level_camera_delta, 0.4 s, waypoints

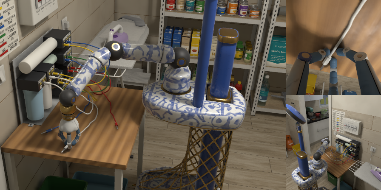R -295 1061 1427, -1 100 1, 92 1 -38, 19, tips 0 -17 146, 15 9 146, -15 9 146. Base. Camera 1075, 2 48 88, 100 -4 0

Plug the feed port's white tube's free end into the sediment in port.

R501503501500500500481t500517492i479488488m522487488 B500500500
